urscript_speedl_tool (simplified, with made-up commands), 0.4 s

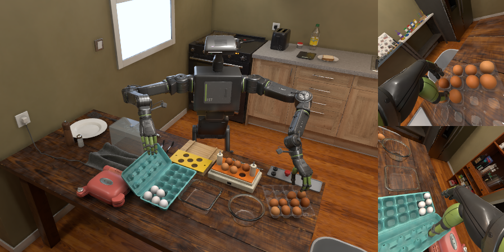R -177 854 1224, 1 100 0, 29 0 -96, 96, tips 15 -12 123, 21 106 124, 4 106 125, -13 107 122, -28 104 102. L 548 1023 1119, -6 99 -16, -47 11 88, 44, tips 15 -18 124, 23 -76 126, 6 -76 126, -10 -40 66, -21 -39 59. Base. Camera 1910, 0 52 86, 100 -1 0

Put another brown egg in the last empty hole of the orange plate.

right: speedl(in_tool([0.000, 0.000, 0.000, 0.00, 0.00, 0.00]), a=5)
right: rq_move(0)
right: set_thumb([0.000, 0.000, 0.000])
right: set_index([0.000, 0.000, 0.000])
right: set_middle([0.000, 0.000, 0.000])
right: set_ring([0.000, 0.000, 0.000])
right: set_little([0.000, 0.000, 0.000])
left: speedl(in_tool([-0.061, -0.089, 0.058, 0.00, -0.02, -0.53]), a=5)
left: rq_move(140)
left: set_thumb([0.000, 0.000, 0.000])
left: set_index([0.000, 0.000, 0.000])
left: set_middle([0.000, 0.000, 0.000])
left: set_ring([0.000, 0.000, 0.000])
left: set_little([0.000, 0.000, 0.000])
set_base([0.000, 0.000, 0.000])
